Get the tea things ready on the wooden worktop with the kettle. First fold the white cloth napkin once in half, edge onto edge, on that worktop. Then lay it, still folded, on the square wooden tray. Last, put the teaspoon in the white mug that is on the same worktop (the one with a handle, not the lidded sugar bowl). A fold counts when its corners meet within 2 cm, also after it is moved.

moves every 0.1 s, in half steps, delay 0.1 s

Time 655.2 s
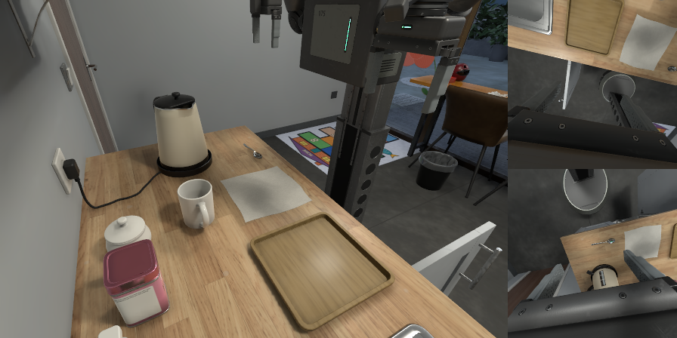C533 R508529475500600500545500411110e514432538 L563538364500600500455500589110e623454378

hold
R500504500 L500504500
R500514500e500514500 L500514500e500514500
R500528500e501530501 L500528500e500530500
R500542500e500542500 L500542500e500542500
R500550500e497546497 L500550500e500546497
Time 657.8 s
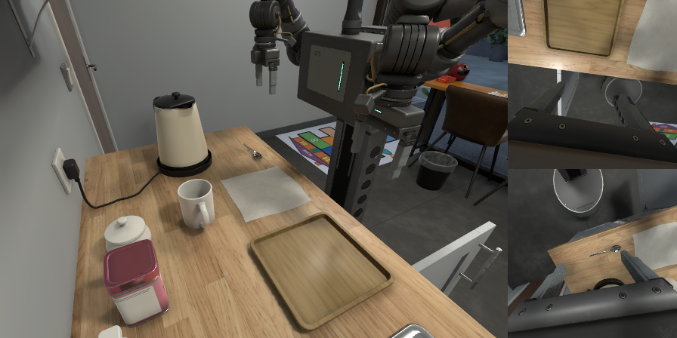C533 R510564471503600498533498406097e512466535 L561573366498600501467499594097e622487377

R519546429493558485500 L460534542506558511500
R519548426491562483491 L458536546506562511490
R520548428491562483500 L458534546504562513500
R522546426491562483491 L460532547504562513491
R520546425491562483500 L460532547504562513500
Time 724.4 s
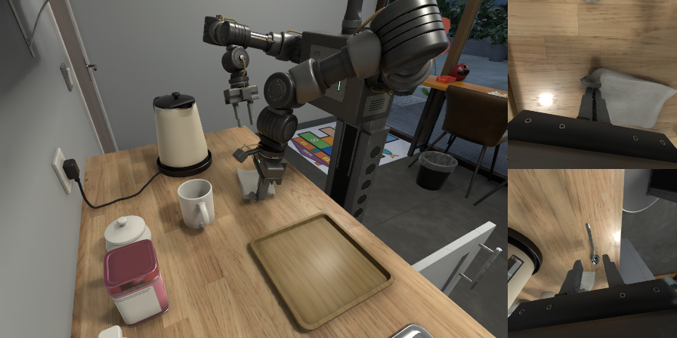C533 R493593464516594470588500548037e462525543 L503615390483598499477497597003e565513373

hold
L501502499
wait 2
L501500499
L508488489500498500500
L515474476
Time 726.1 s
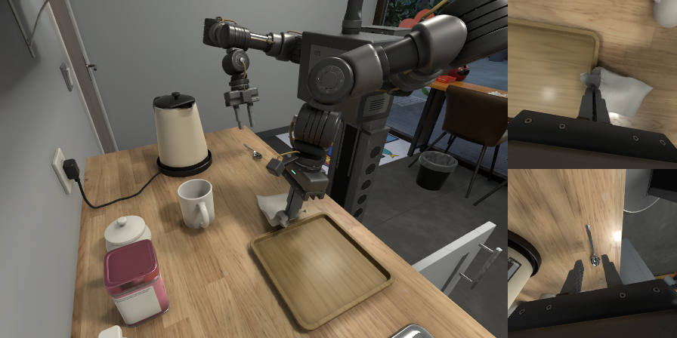C533 R493596464516594470588500548034e461527543 L521604359483598495463499593003e588509365

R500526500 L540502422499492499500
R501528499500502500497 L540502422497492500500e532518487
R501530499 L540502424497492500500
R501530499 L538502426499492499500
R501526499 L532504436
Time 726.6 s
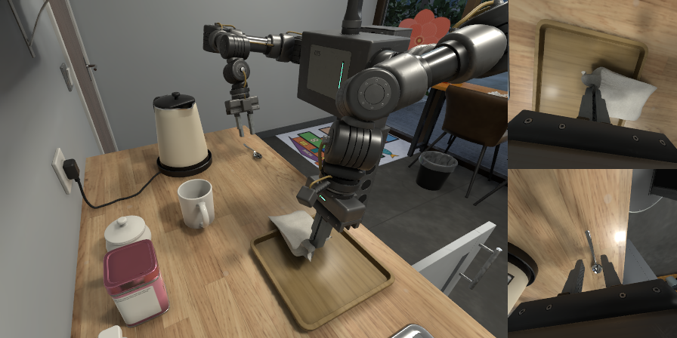C533 R493603464516594470589500546031e461532542 L532604338484599493456500590003e597513362

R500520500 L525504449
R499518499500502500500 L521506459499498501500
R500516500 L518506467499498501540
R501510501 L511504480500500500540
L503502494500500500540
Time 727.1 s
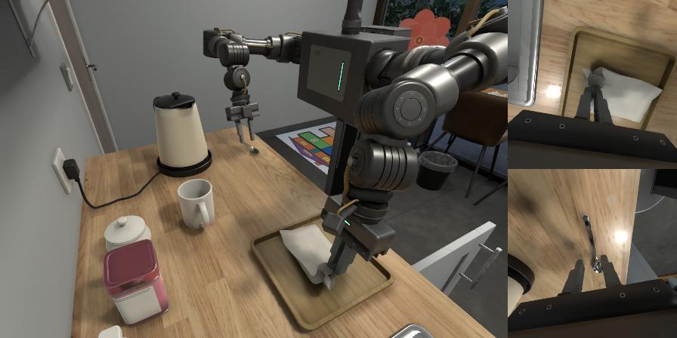C533 R493608463516594470589500545031e460536541 L538605326484598492455500589015e600515361

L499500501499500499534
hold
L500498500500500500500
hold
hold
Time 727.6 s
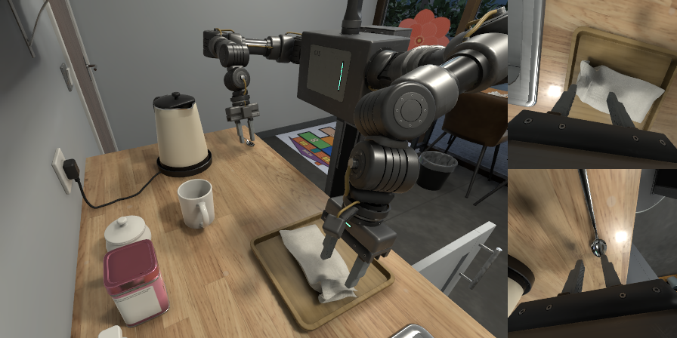C533 R493609464516594470589500545031e460537541 L538606325485599492455500589056e599515361

hold
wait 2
R495498517 L503500494501500496460
R489498537 L507502487504500490460
R482498555 L510504481507500487460
R480498564500502500500 L510506481508500486500
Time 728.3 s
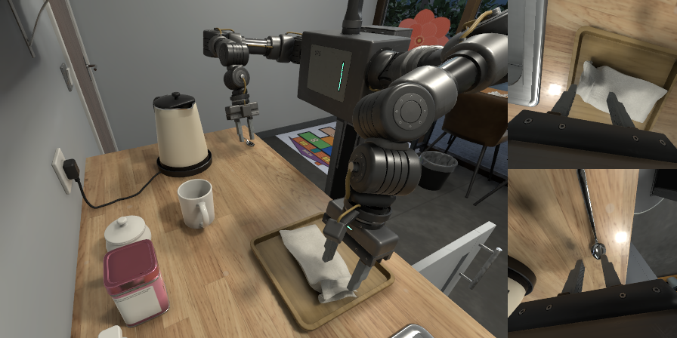C533 R492608467516594470589500545031e459537545 L539606324488599494455500589056e596515361

R480498567e491494567 L510510481505500486500
R483498564500502500500 L507514484504500487500
R487498554 L506516491504500493460
R491498538 L503516497501500496469
R495498520 L501510499
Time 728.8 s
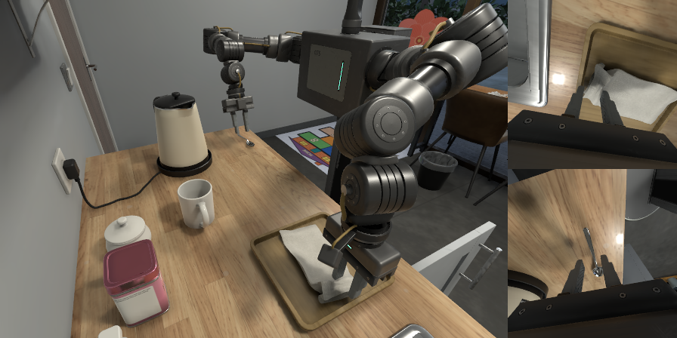C533 R487608483515594469590500544031e457536562 L541609320499600500455500589024e585518363

hold
hold
hold
hold
hold
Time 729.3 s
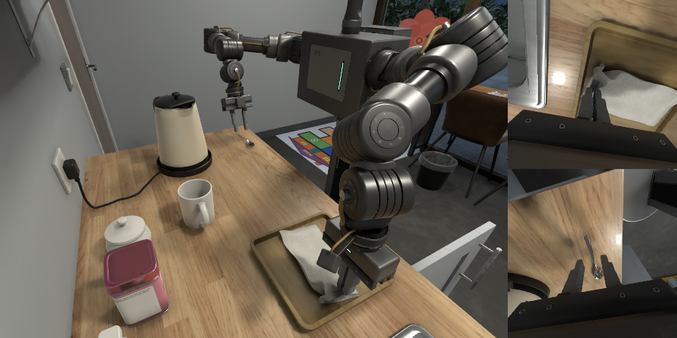C533 R487608486515594469590500544031e457536565 L541610320500600499455501589004e584518363

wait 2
L500504500
L500508500
L500508500
L500508500
L500508500
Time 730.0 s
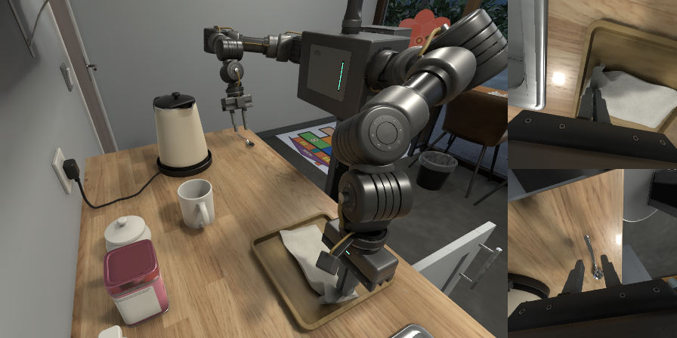C533 R487608486515594469590500544031e457536565 L541612320500600499455501589004e584519363

L500510500
L501510501
L503508500
L507506504
L514504508
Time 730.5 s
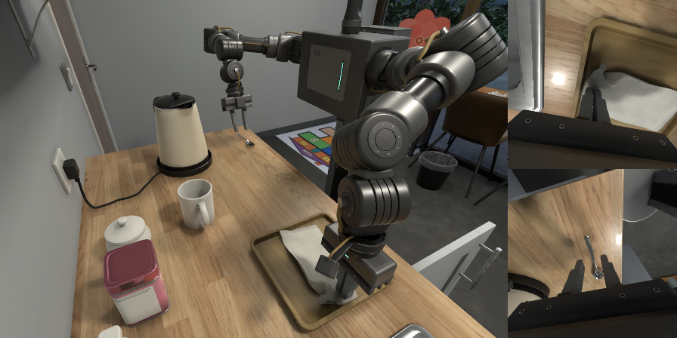C533 R487608486515594469590500544031e457536565 L541614320500600499455501589004e584520362

L519504510
L517504508
L517504508501500499500
L517504508
L513502507
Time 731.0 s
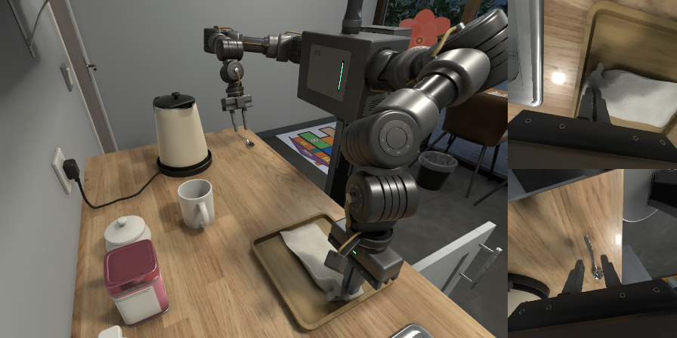C533 R487608486515594469590500544031e457536565 L545614322500600499455500589004e588519361

hold
hold
hold
R500512497500500500495 L501484501
R500520497500498500491 L503466503500500500531
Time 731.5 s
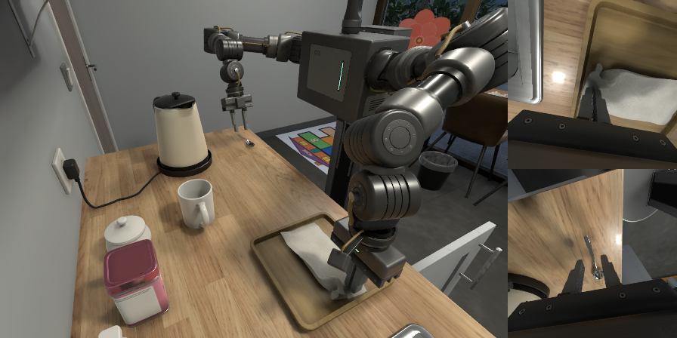C533 R487608486515594469590500544031e457536565 L546613323500600500455500589004e590519361

R501524499 L504448504
R501520499500498500495 L509440506500500500540
R503520500 L509448506500500500540
R500516500 L510464504500500500535
R499510499 L506482503
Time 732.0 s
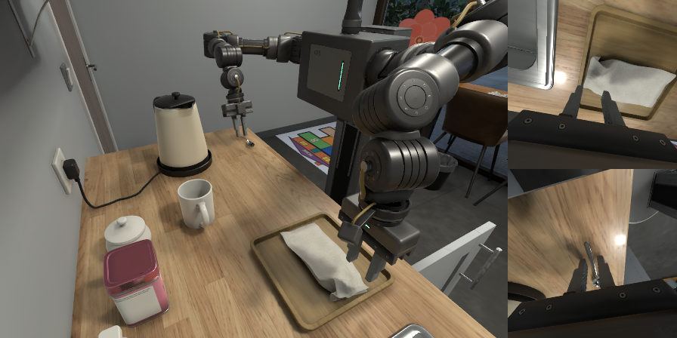C533 R487614485516594470589500546019e457540563 L547600324500600499455500589042e593512363

hold
hold
R501500501500500500481
L500498500
hold
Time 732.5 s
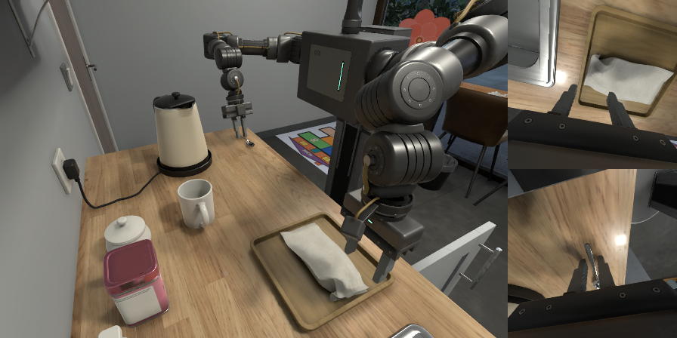C533 R487614485516594470589500545014e457541563 L548599324500600500455500589056e594510363

hold
hold
hold
R498476493494494506500 L506486506
R498450484489486511500 L513472510
R498420470480478517500 L519464512
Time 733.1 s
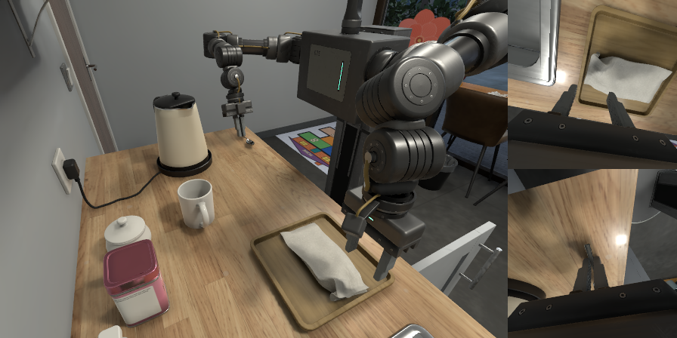C533 R487611484514594468588504548007e457540563 L548597324500600499455500589056e595509364

R497402458476470524500e507440501 L523462514
R494402446474462533500e513434487 L523462514
R496416441477458539500 L520464514
R493424432478454543500 L514466511
R492432428478454543500 L511474508
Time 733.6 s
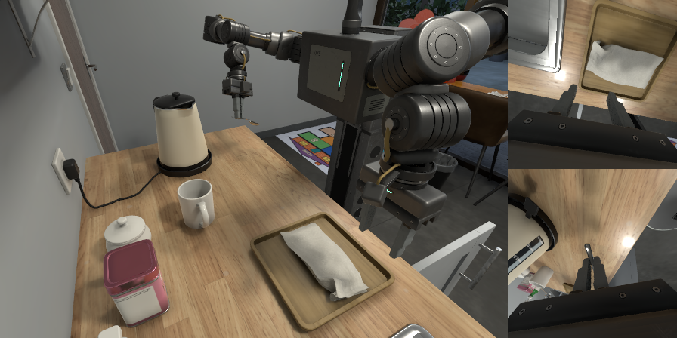C533 R486588471502587451562537569007e459526561 L554587328499600499455500589056e602504365

R492440425478454543500 L506484506
R493446424479454544500 L503494503
R493454427482456547500
R493464432487460551500
R493470438490462554500
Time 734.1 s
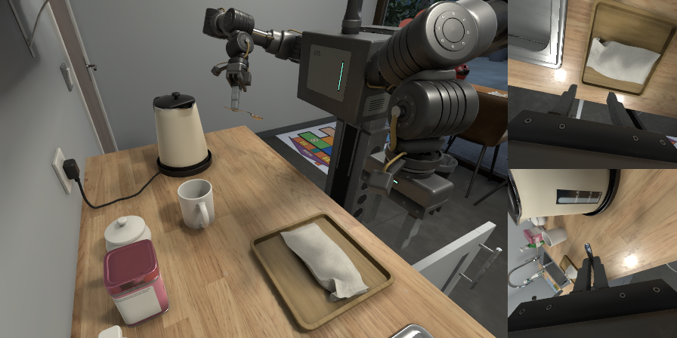C533 R483573451492576436509565576007e461520551 L555584329500600499455500589056e604502366

R493472438490464554500e514484463
R492476436490464554500e512492464
R492478431490464554500e509502464
R489482422491466552500e508510460
R483484411491468552500e512512450
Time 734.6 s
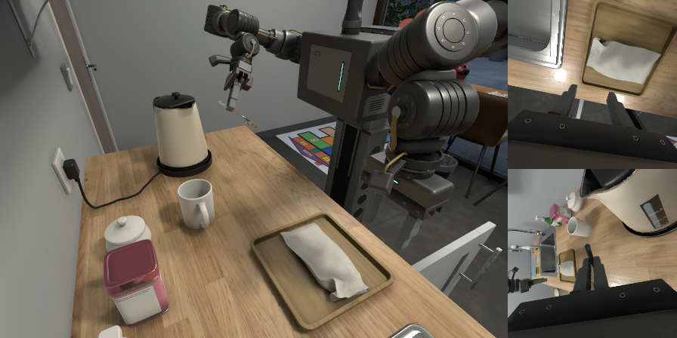C533 R481567434480563425452561563007e465517541 L555584329500600499455500589056e604502366

R477488397492474548500
R473490384495480545500
R467492379496486544500
R467492379496486541500
R467494379496486541500e550516414
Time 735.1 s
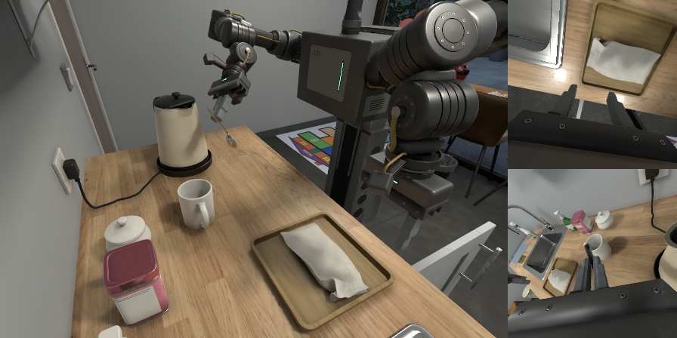C533 R474564404472550418419534548007e471520523 L555584329500600499455500589056e604502366

R466494380495486540500e558516411
R469494386495486537500
R473494396496488535500
R479494421498492528500
R488496449497494517500
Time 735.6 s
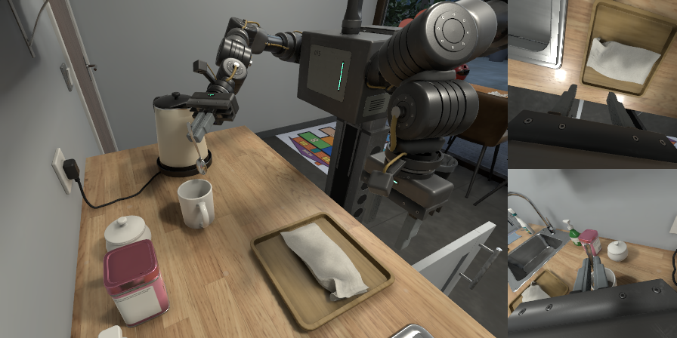C533 R466562374467537413407505537007e487526499 L555585329500600499455500589056e604502366

R494498477497496509500
hold
hold
R499500501
hold
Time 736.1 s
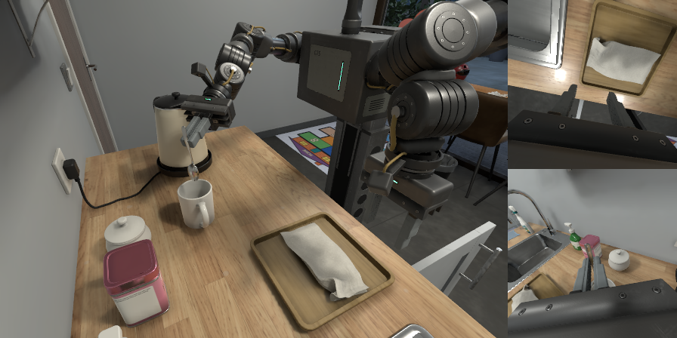C533 R465562370467534412406500535007e493530493 L555584329500600499455500589056e604502366

hold
R501520501
R501540501
R499564501
R500578500
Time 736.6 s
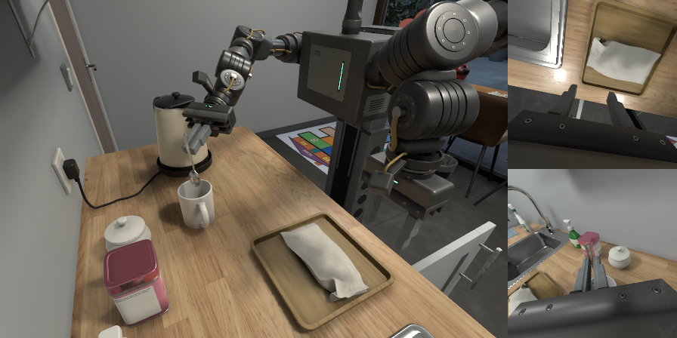C533 R465568370467534412406500535007e492532493 L555584329500600499455500589056e604502366

R500578500
R500566500
R501548501
R501534501
R500526503
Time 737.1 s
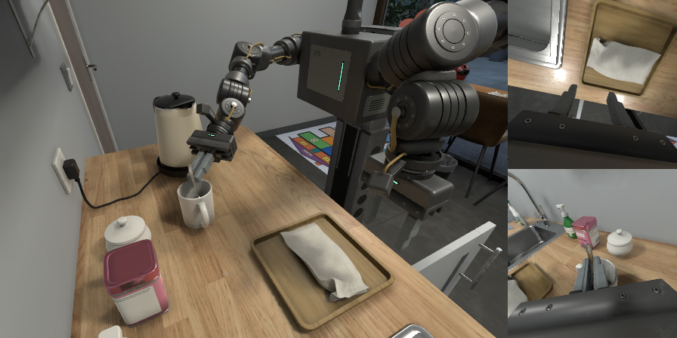C533 R465585369467534412406500535007e492544492 L555584329500600500455500589056e604502366

R500522503
R499512501
R500504500
hold
hold
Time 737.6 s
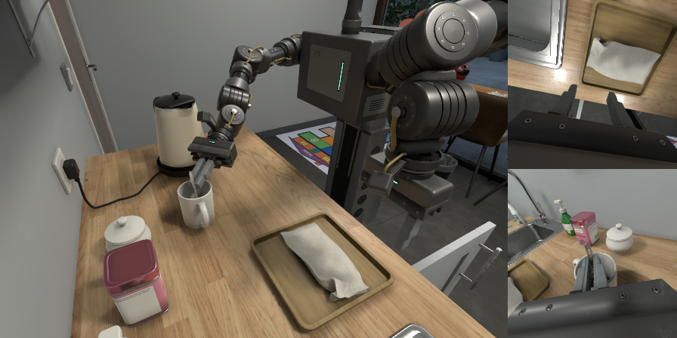C533 R465589370467534412406500535007e492547492 L555584329500600500455500589056e604502366

R499498501500500500510
R499496501500500500517
R499494501
R501494504500500500508
R506488514
R510478530500500500505
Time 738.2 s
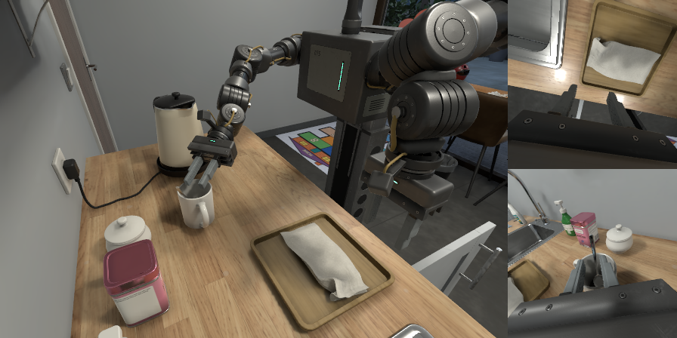C533 R465588370467534412406500535027e492546492 L555584329500600500455500589056e604502366

R515468542
R518462551
R519454555e464440546
R521452553
R516460541
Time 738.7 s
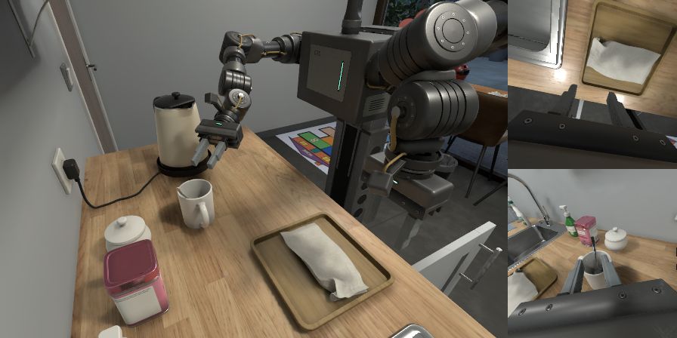C533 R469580381467534412406500535032e482535502 L555584329500600500455500589056e604502366

R510472527
R504486513
hold
hold
hold
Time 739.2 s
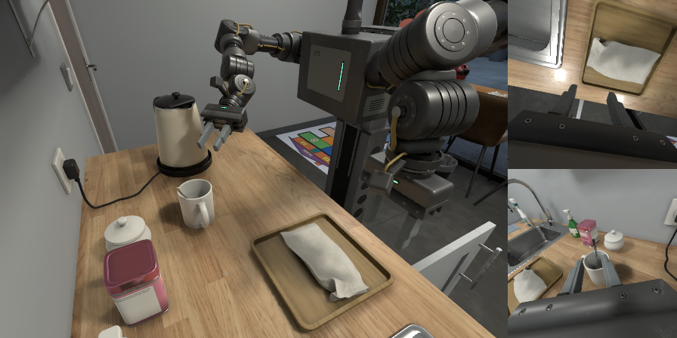C533 R471573387467534412406500535032e479528508 L555584329500600500455500589056e604502366

hold
hold
hold
hold
hold
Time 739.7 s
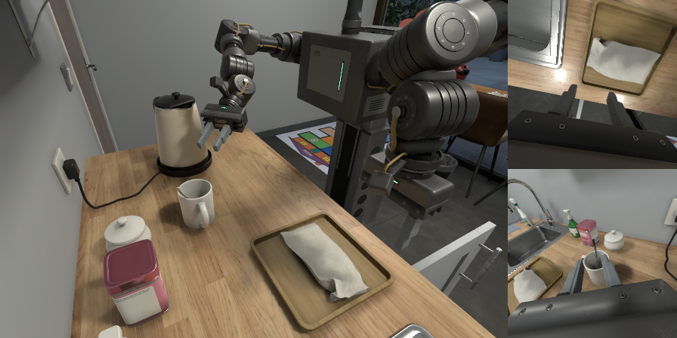C533 R471573387467534412406500535032e479528507 L555584329500600499455500589056e604502366

hold
hold
hold
hold
hold
